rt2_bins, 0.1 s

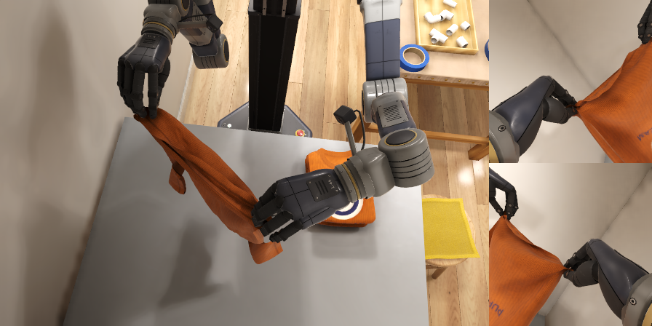R 476 -191 1314, 77 -3 -63, 63 -2 77, 0, tips 14 37 125, 21 51 126, 2 52 126, -12 48 122, -28 49 109. L 648 33 1317, 30 -57 -77, -36 68 -64, 0, tips 14 -38 124, 21 -50 125, 5 -48 125, -13 -47 121, -28 -49 109. Base. Camera 797 34 1890, -38 -6 -92, -13 99 -1

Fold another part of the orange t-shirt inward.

0 126 129 128 127 126 124 254 128 128 128 128 128 128 128 128 128 128 128 128 128 128 128 130 125 127 127 127 127 255 128 128 128 128 128 128 128 128 128 128 128 128 128 128 128 128 128 128
